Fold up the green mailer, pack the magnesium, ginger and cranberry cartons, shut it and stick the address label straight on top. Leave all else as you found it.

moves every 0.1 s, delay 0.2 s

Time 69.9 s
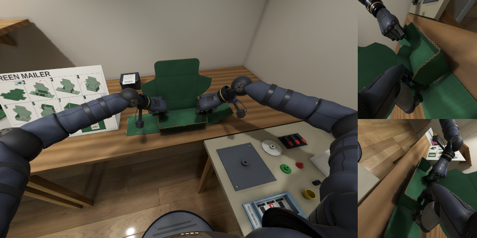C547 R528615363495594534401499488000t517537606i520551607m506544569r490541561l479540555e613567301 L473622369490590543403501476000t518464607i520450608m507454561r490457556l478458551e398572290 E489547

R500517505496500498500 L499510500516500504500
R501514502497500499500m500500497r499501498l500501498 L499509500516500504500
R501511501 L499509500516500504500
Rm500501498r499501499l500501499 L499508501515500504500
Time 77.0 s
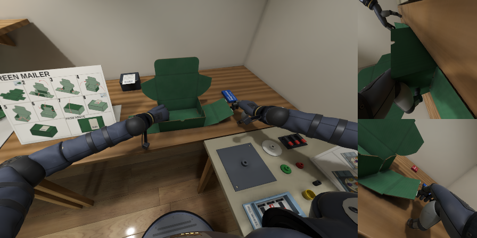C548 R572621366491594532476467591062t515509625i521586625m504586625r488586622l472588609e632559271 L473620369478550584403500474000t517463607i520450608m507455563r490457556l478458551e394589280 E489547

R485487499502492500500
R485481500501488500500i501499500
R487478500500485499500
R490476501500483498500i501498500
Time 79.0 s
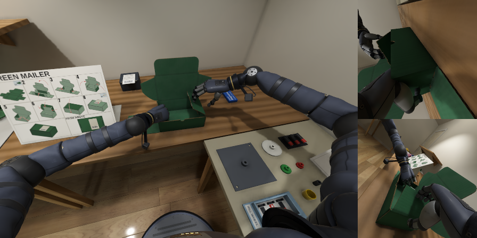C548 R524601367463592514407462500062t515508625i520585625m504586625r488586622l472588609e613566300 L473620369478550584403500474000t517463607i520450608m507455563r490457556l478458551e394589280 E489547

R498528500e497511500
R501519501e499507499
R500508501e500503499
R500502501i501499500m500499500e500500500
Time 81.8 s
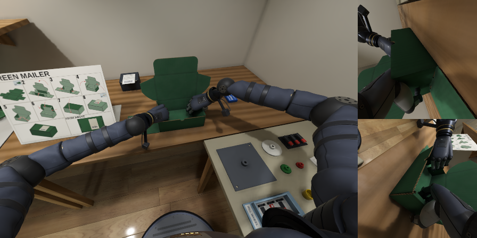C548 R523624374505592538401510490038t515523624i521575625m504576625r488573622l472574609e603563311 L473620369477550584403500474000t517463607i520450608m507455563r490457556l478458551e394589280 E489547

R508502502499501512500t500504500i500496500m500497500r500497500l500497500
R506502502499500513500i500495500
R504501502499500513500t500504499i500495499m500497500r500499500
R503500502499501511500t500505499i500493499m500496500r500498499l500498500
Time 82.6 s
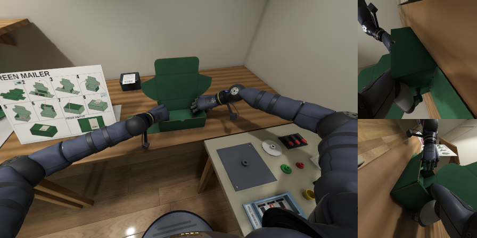C548 R525625374481591536402483490027t516530623i521572625m504572625r488572621l472570609e609571304 L473620369478550584403500474000t517463607i520450608m507455563r490457556l478458551e395589280 E489547

R500501501500500500500t501509498i500491499 L500501501500500500500
Rt501510497m500495499
Rt501512497i500490498m500495499r500498500l501498500
Rt501514496m500494499
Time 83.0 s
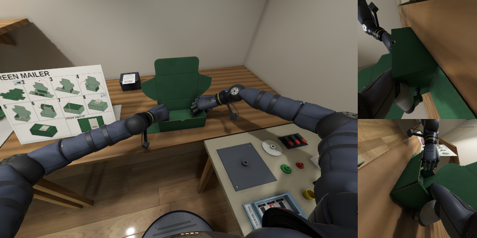C548 R525625374480591536402483490025t515531623i521570625m504571625r488571621l472569609e609571304 L473620369478552583403500474000t517463607i520450608m507455563r490457556l478458551e395588280 E489547

Rt502515496i499489498
Rt502516495i499488497m500493498r500498500
R501501501500500498500t502518494i499487497 L499503500503500501500
R502500501500501493500t502519494m500493498r500497500l500498499 L498507498505500502500
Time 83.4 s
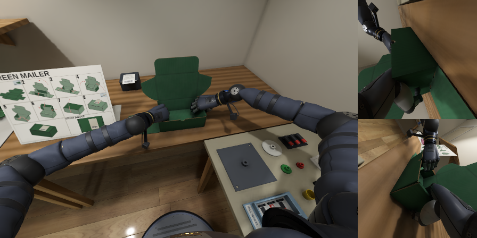C548 R525625374480591536402483490024t515531623i521569625m504570625r488570621l472568610e609571304 L473620369478551583403500474000t517463607i520450608m507455563r490457556l478458551e395589280 E489547

Rt502520493i500486496m500492498 L497510497505500502500
R503502502500500502500
R504503502499500506500t502522492i500485496r500497499 L498511499
R503502502499501504500
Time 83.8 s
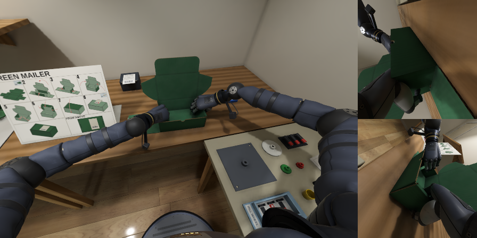C547 R525624374485592536401488490023t516531623i521569625m504569625r488569622l472567609e608569305 L473620369478548585403500474000t517463607i520450608m507455563r490457556l478458551e395590279 E489547

R502501502t502523491i499484496m500491498r500496499l500499500
Rt502524490i499484495m500491497
Rt502525489l500498500
Rt503526489i499485495m501492497r500497499
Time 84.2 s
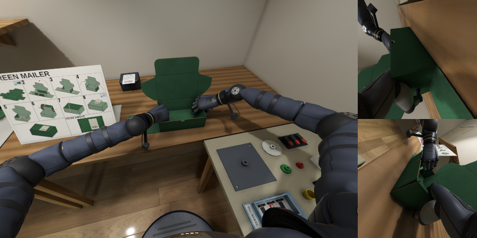C548 R525625374480591535402483490017t516534623i521566625m504567625r488568621l472568609e609571304 L473620369477549584403500474000t517463607i520450608m507455563r490457556l478458551e394589280 E489547

hold
Rt503526488i499485495m500492498r500497500l500497500
R497500500500500493500t503527487i499485495m500492498r500497500
R495500500501500485500t503528487i499485495m500492498r500497500l500497500
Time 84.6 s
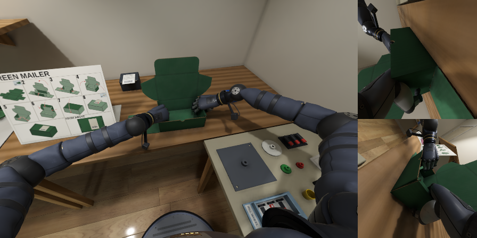C548 R526625374480591536402483490012t516536622i521562624m504565624r488567621l472567609e609571304 L473620369477550584403499474000t517463607i520450608m507455563r490457556l478458551e394589280 E489547

R494500500501500482500t503529486i500485495r500496499l500497500
R494500499501500483500t503530485i500485495m500493498l501498500
R495500499501500489500t503530484i500485494m500493498r500497500l501498500
Rt503531483i499484494m500492498
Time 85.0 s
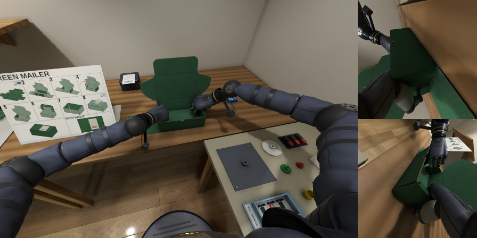C548 R526625375500593537401503490004t516540622i521558623m504560623r488563620l472564609e606566307 L473620369477549584403500474000t517463607i520450608m507455563r490457556l478458551e394589279 E489547

R498500500500500503500t503534481i499484493r500498500l500498500
R499500500499500508500t503535480i498483493m501492497r500497499
R500500500498500511500t503536479e508506492
R500501500498500513500
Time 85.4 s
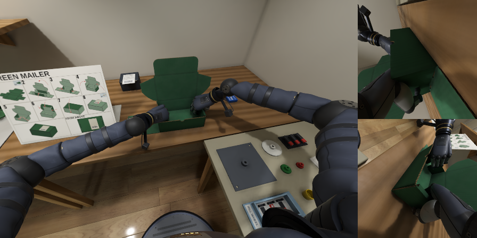C548 R526625375504592538401508491004t516539622i521557624m504559624r488561621l473562609e605565309 L473620369477550584403500474000t517463607i520450608m507455563r490457556l478458551e394589279 E489547

R500500501499500514500i501482492m500491496l500498500
R500500501499500512500
R499500501499500508500
R499500501500501504500t505536479i498484493r501495498l500494499
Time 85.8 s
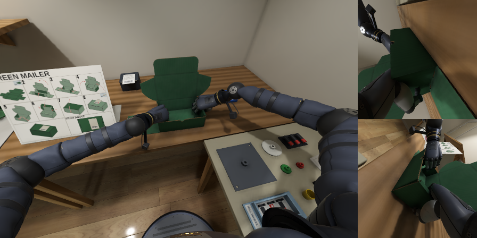C548 R526625374485592536401488490004t515540622i521557624m504559625r487562621l473564610e608569305 L473620369477549584403500474000t517463607i520450608m507455563r490457556l478458551e394589279 E489547

hold
hold
R502499502500499501500 L502509498504498501500
R505499504500497501500 L506508497504496501500
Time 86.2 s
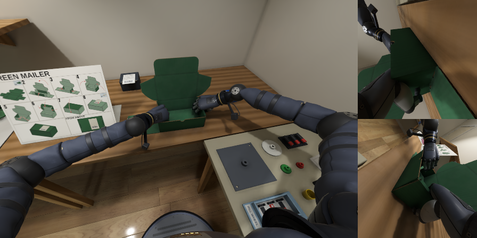C548 R526625374481592536402484490004t515540622i521557624m504559625r488562621l473564610e609571304 L473620369477549584403500474000t517463607i520450608m507455563r490457556l478458551e394589279 E489547

R507500505500497502500 L509509495504496500500
R508500505500498502500 L510510495504496500500
R506500504500499501500
L503510498
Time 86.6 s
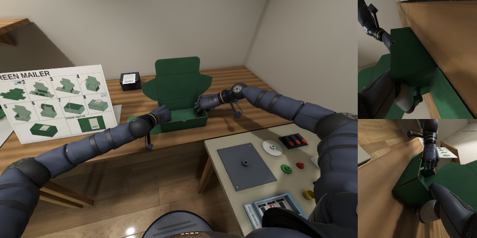C548 R528625375479591534403483485003t515540622i520557624m504560625r488562621l473564610e609571304 L475620368474549583405500470000t517463607i520450608m507455563r490457556l478458551e397592280 E489547

hold
hold
R499502501508503498500t504529485i500486495m501493497 L502509499502501501500t502487492i502512491
R497503499515504496500t503522490i500490496m500495498r500496499 L502508499499502500500t501500500i500501500
